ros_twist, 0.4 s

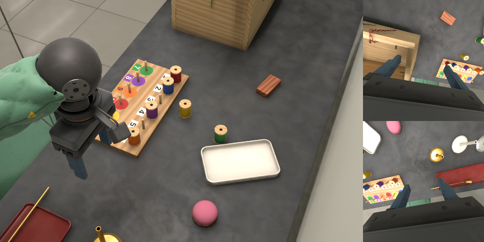R 815 -306 212, 0 0 -100, 0 -100 0, 70. L 860 271 250, 0 0 -100, 0 -100 0, 110. Camera 1139 -623 833, -27 57 -78, 90 43 0

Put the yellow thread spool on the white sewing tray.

right_twist: {linear: {x: 0.023, y: 0.216, z: -0.075}, angular: {x: 0.00, y: 0.00, z: 0.00}}
right_gripper: {position: 0.052}
left_twist: {linear: {x: 0.001, y: 0.002, z: -0.001}, angular: {x: 0.00, y: 0.00, z: 0.00}}
left_gripper: {position: 0.110}
